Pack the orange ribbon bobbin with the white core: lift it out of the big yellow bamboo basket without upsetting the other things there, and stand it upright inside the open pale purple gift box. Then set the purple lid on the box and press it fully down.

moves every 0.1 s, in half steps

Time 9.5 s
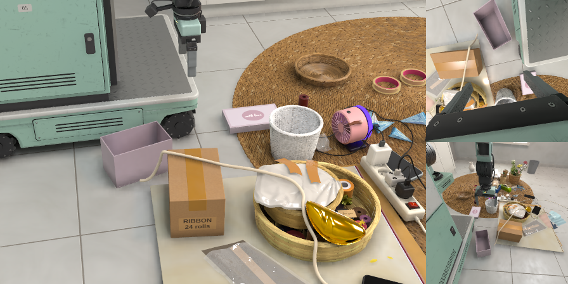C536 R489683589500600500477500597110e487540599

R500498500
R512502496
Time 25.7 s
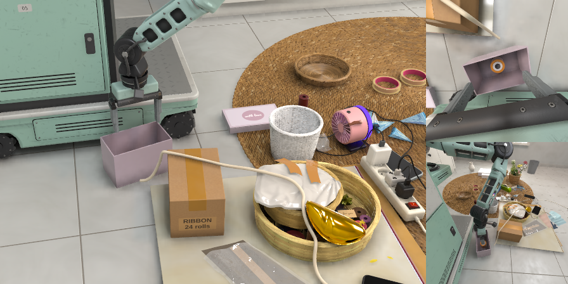C536 R456725586499600499409499458107e516609577

R545426535502534498500e518408510
R567458551502536498500e532430523
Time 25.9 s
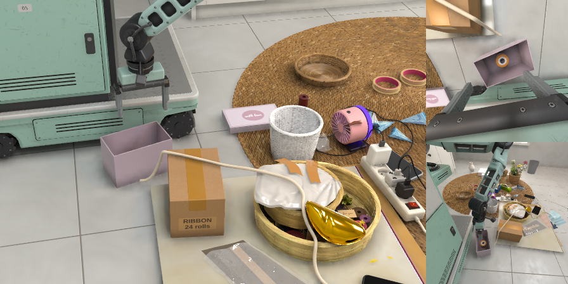C536 R462718590500600500405500469110e518599578

R577480559500538500500e545452535
R577492559500538500500
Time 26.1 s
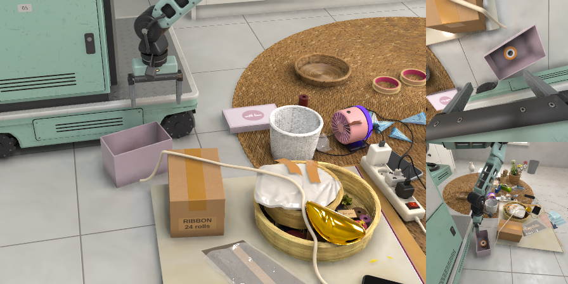C536 R470717596500600499401500483110e523594582

R573498555500538500500
R569500553500538500500
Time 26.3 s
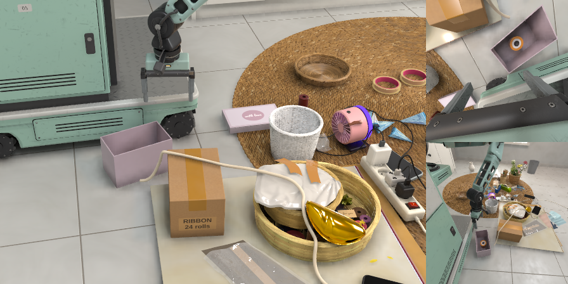C536 R478717602500600499400500497110e527592586

R567500551500538500500
R565500549502538498500
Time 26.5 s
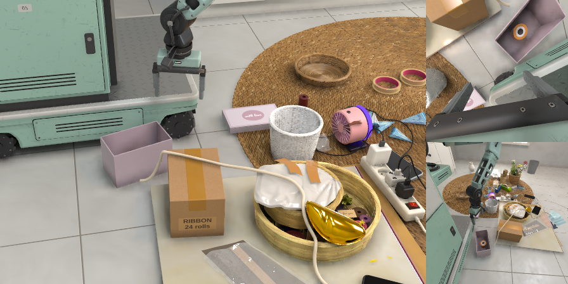C536 R485717607499600500401500511110e531590590

R563498547502538498500e523480530
R563498547500538500500e521480530
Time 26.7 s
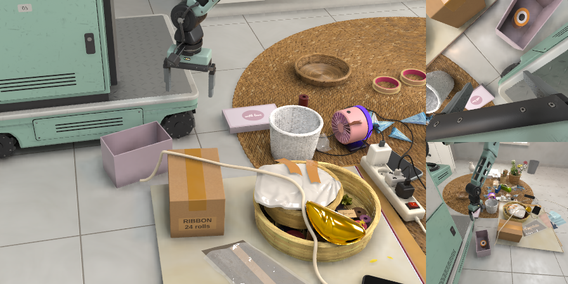C536 R491717612500600500403500525110e534588593

R563498547500538500500
R563498547500538500500
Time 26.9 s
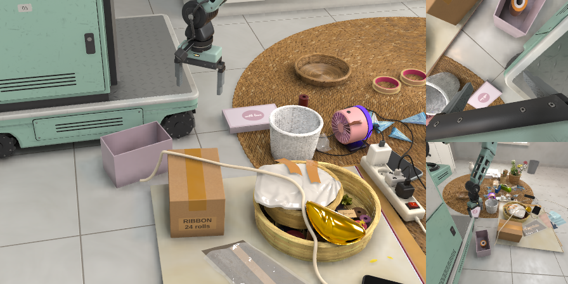C536 R498717617500600500408500539110e536585597

R561498547500538500500
R563500547500538500500
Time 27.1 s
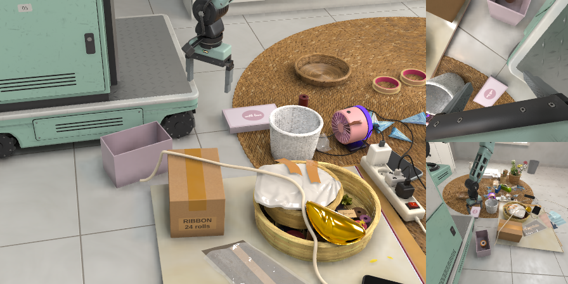C536 R505717622499600500414499552110e539584601

R563500545500538498500
R563498547500538498500
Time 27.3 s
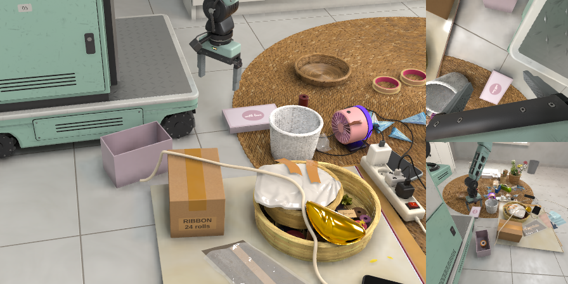C536 R511717626500600500422500563110e542582606

R563498549500538500500e521484540
R567498551500538500500e521486544
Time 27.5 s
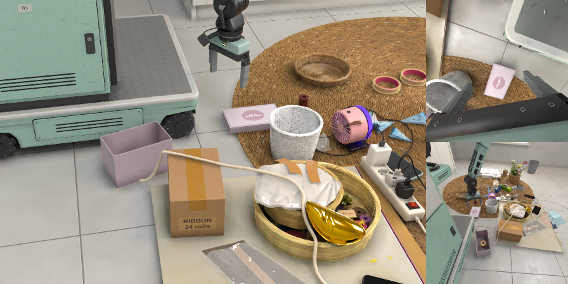C536 R518717632499600500433500574110e545580610

R567500551500536500500e521488548
R569504551500536500500
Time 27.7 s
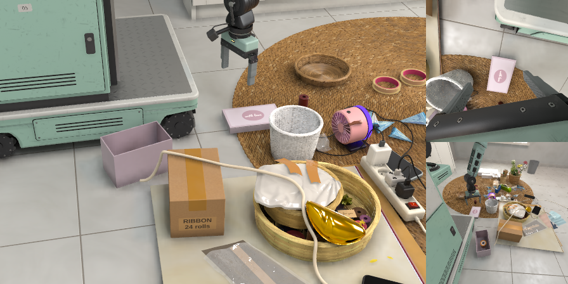C536 R526717637499600500443500582110e547579615

R571522553500538498500
R565542549500536498500
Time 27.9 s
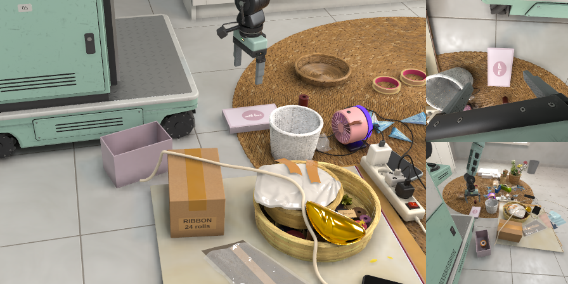C536 R533721643500600500455500589110e550580621

R545564533500532500500
R524580518500530500500
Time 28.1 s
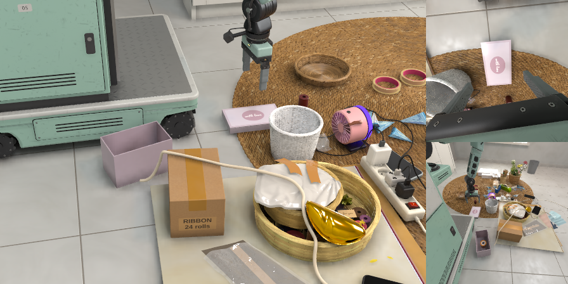C536 R537728646499600500466500594110e552586625

R510586508500526498500
R502582502500520498500e498590476
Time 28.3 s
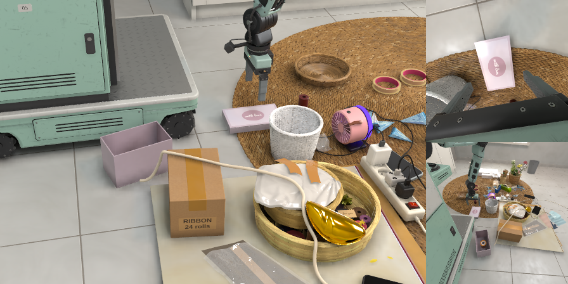C536 R538738646500600500475500597110e553596624

R500564500
R500544500
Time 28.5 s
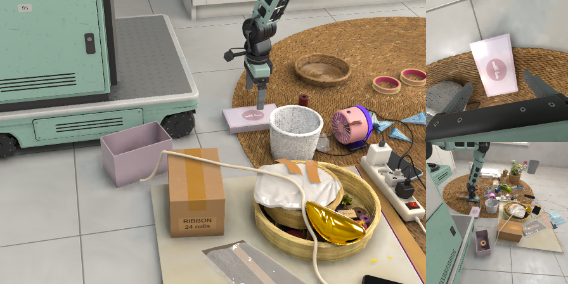C536 R538744646500600500477500597110e553604623

R500520500500500500500
hold
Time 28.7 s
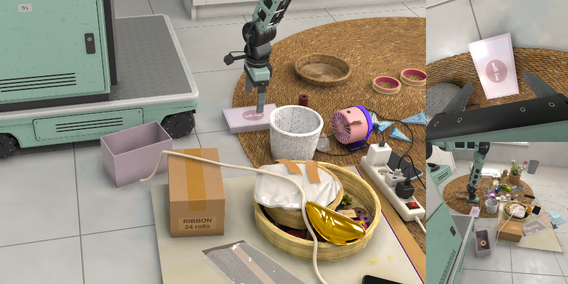C536 R538746646500600500477500597110e553607623

hold
hold
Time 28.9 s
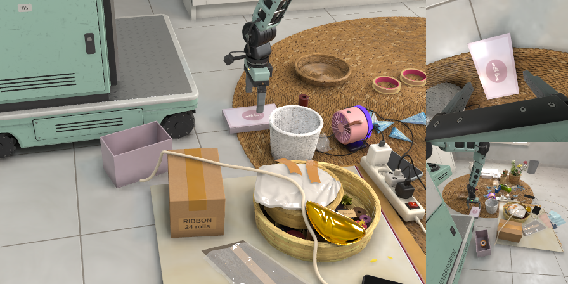C536 R538746646500600500477500597110e553607623

R500518498
R500538498
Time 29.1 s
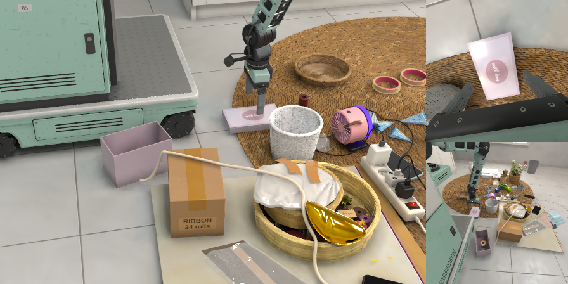C536 R538749646500600500477500597110e553608623

R498550498
R498548500
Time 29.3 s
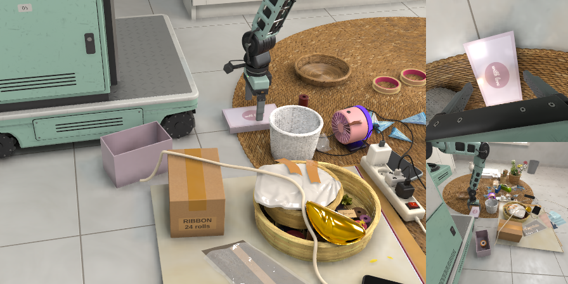C536 R538754646500600500477500597110e553613623

R500540500
R500532500
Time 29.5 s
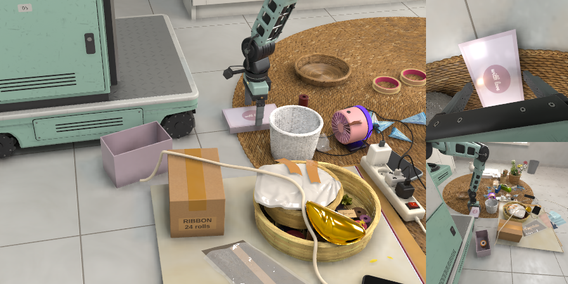C536 R538758646500600500477500597110e552618624

R500526500
R500522500
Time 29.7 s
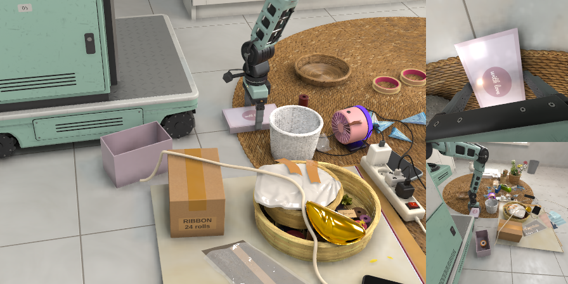C536 R538761646500600500477500597110e552621624

R502512500
R500504500
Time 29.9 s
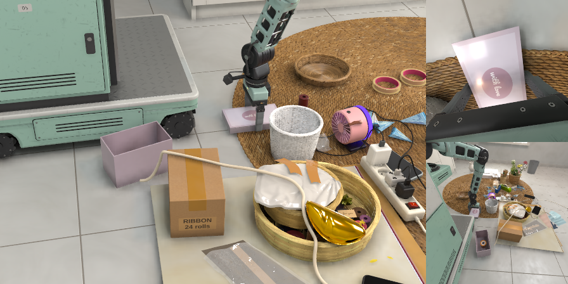C536 R538763646500600500477500597110e552622625

hold
R500498500500502500497
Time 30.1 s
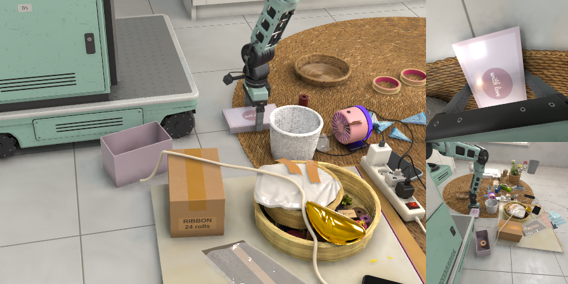C536 R538763646500600500477500597110e551622625

R500498500500502500496e496502492
hold
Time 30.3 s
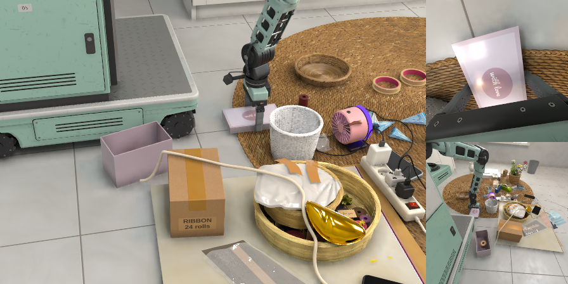C536 R538763646499600500478500598110e551622624

hold
R500498500500498498497
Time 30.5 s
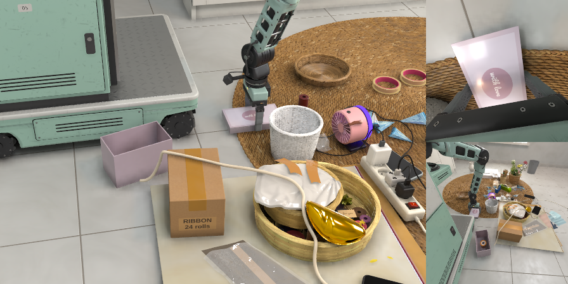C536 R538763646500600500478500598105e551623624

hold
R500498500500500500497
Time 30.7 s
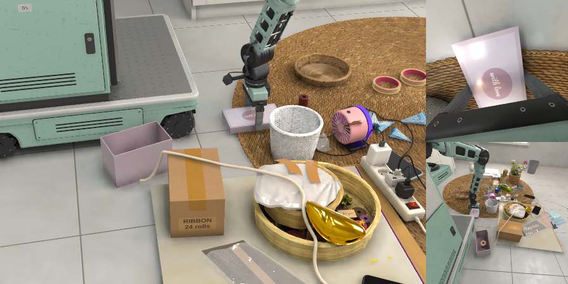C536 R538763646500600500477500597104e551623623

R500498500
hold
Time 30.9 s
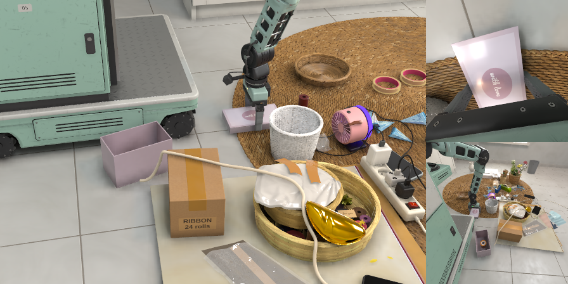C536 R538763646500600500477500597103e551623624

hold
R500476500
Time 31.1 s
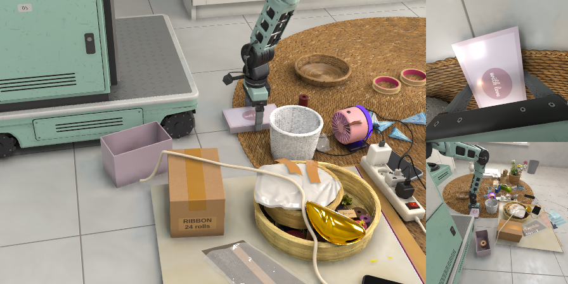C536 R538762646500600500477500597103e551623624

R500450500
R502422500
